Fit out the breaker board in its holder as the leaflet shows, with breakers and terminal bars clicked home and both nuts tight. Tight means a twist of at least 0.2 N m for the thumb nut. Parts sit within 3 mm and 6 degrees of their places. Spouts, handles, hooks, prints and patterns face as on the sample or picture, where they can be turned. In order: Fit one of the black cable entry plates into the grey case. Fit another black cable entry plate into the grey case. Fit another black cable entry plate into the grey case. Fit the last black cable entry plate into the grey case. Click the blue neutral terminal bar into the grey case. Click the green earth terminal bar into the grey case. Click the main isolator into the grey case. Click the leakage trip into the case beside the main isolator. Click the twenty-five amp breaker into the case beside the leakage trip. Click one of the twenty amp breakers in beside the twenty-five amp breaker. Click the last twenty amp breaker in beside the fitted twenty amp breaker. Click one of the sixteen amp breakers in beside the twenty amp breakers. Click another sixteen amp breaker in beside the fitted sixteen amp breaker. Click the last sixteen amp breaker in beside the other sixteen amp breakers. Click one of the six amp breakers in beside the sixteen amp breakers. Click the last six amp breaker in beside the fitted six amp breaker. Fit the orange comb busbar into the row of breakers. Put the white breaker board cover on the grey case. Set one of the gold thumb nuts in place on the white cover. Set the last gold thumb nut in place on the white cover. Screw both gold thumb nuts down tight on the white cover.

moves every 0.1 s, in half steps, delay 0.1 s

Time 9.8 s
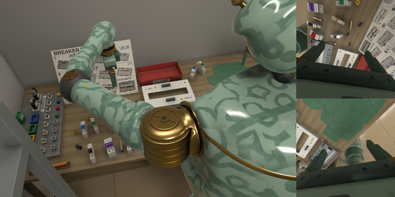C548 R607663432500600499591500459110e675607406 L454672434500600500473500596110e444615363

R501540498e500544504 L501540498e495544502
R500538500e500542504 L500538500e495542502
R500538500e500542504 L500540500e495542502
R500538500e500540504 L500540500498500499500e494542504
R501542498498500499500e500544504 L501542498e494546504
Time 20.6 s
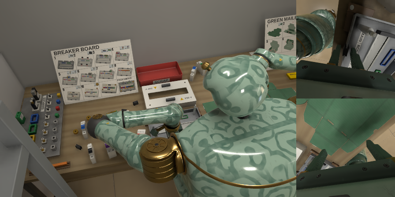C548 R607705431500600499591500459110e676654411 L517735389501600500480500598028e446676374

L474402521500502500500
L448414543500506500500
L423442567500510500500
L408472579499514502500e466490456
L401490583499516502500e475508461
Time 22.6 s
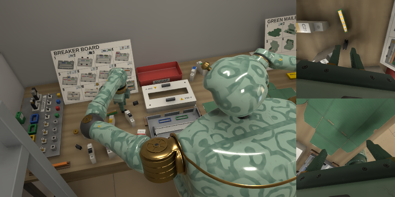C548 R607705431499600499591500459110e676654411 L458729441501600500515500599028e441672370

L501516498
L501528498
L500534500
L500532500
L502524501
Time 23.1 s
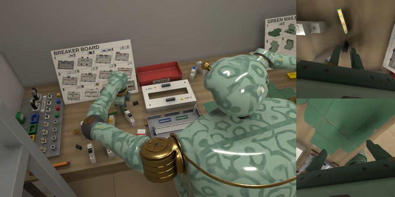C548 R607705431499600499591500459110e676654411 L458736441501600500515500599028e443675370

L501514498
hold
hold
hold
hold
L500498500500500500472
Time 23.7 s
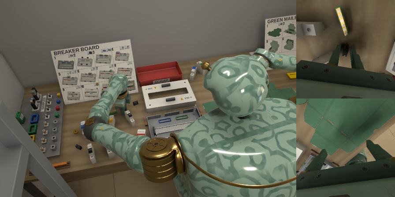C548 R607705431499600499591500459110e676654411 L458738441501600500515500599028e443676370

hold
hold
hold
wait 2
L501478498
L503452499
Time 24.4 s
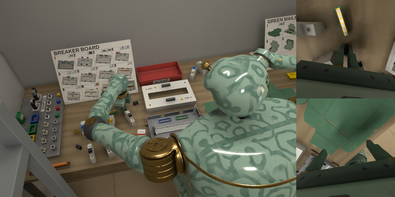C548 R607705431499600499591500459110e676654411 L458738441501600500515500599011e443676370

L506418496
L519402489
L546418474500498500500
L579448456500494500500
L602476443498490499500
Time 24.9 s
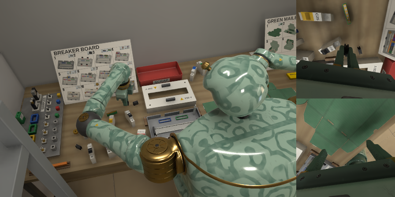C548 R607705431500600499591500459110e676654411 L465719437500600501514499599011e439667369

L614492436498488499500
L619500434498486499500
L620502432498484499500
L620502432498480499500
L619500434499478497500
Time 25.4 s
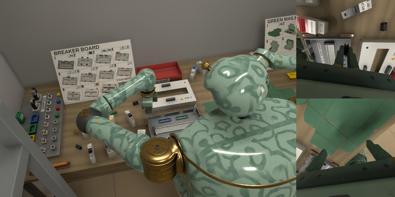C548 R607705431500600499591500459110e676654411 L494717421499600501502499600011e440664371

L619500434499480497500
L620500432498482499500
L620500432498484499500
L618504436498488499500
L610522440499490497500e584514557
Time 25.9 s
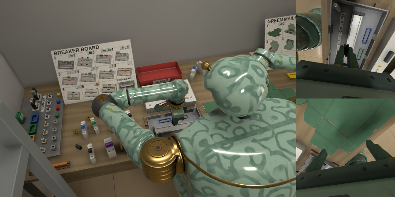C548 R607705431500600499591500459110e676654411 L525717403499600501485499599011e452661385

L593544447499494497500e578538541
L560554465e553548519
L528550483e528546502
L508532493501498498500
hold
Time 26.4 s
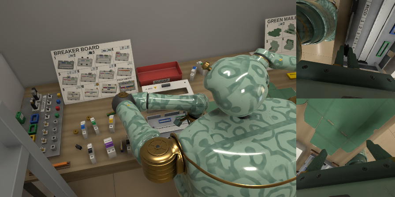C548 R607705431500600499591500459110e676654411 L541728394500600500481500598011e468668393

L500500500500500500500
hold
hold
L500508500
L500516500
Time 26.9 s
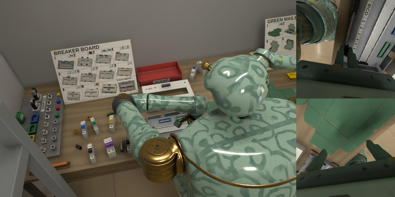C548 R607705431499600499591500459110e676654411 L541728394500600500481500598011e468670393

L501522498
L501526498
L498526499
L498526499
L500524500
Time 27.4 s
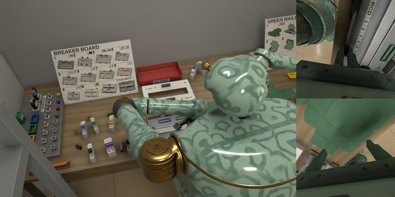C548 R607705431499600499591500459110e676654411 L541735394501600500481500598011e468675391

L500520500
L500514500
L500516500
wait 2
L498508499
L498502499
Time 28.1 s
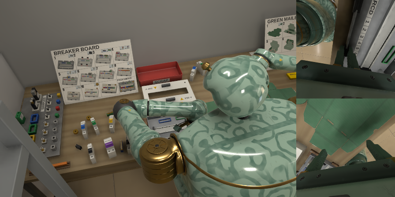C548 R607705431499600499591500459110e676654411 L541736394500600500481500598011e468676391

L498500499
hold
hold
hold
L500500500500500500517
hold
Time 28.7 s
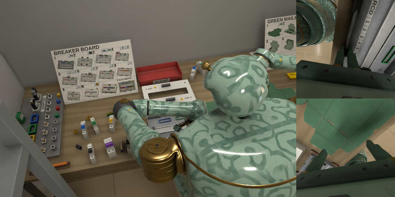C548 R607705431499600499591500459110e677654411 L541736394501600500481500598011e468676391

hold
hold
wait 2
L501478498
L496452503
L480420519e479440507
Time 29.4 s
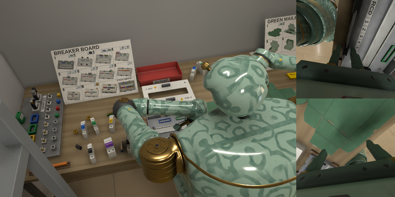C548 R607705431499600499591500459110e676654411 L541732394501600500481500598028e468672392

L458404535500498500500e460426496
L432414558e441436480
L410440574e433460465
L401472583e438488458
L399490584499498502500e449502459
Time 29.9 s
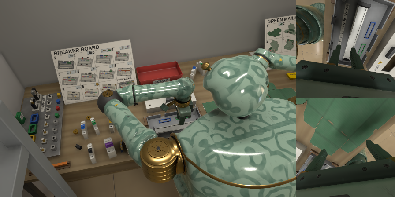C548 R607705431499600499591500459110e677655411 L525714408501600500480500598028e457660389

L400500582
L401500583502498501500
L400500585502498501500
L399502584
L400502582502498501500
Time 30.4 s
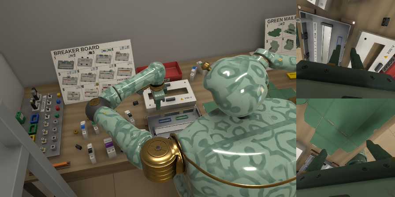C548 R607705431499600499591500459110e677655411 L500713430501600499479501598028e447661380

L401500583502498501500
L401500583
L405502580501498503500
L427502562
L452502539
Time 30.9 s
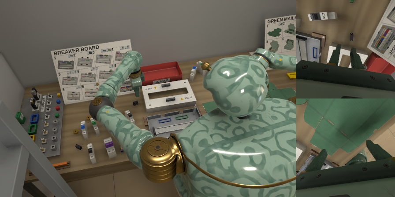C548 R607705431500600499591500459110e677655411 L475714452502600499477501597028e449662382

L477500520
hold
hold
hold
B500499501
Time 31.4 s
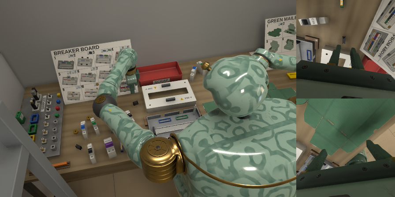C548 R607705431499600499591500459110e676655411 L470714455501600500477500597028e452662385

B502491507
B506478519
B511463533
B514452542
B515447546
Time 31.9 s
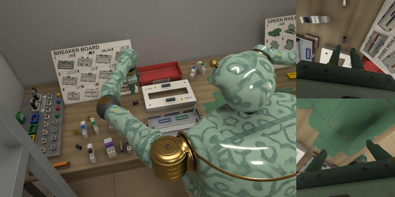C548 R608705440500600500594500466110e679655421 L471714455501600500471500596028e457662384

B514450544
B513457538
B509470527
B504485514
hold
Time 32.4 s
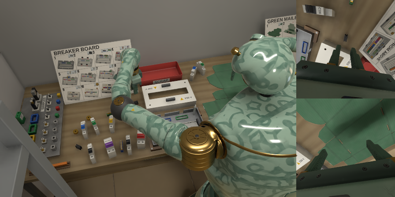C548 R612706459499600499598500478110e684655451 L473714455500600500458500591028e469662382

hold
hold
hold
hold
hold
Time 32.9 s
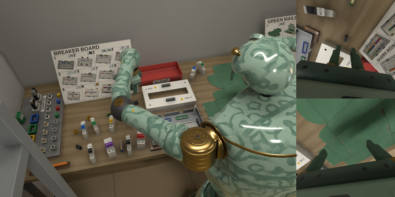C548 R611705458500600499598500479110e684655452 L473714455501600500458500591028e469662382

hold
hold
L500512500
L500530500
L500554500
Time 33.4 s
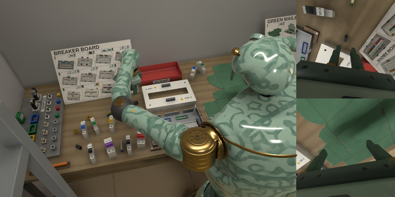C548 R611705458500600499598500479110e684655452 L473716454500600500458500591028e470662382

L499568502
L499560502
L500538500
L501518498
hold
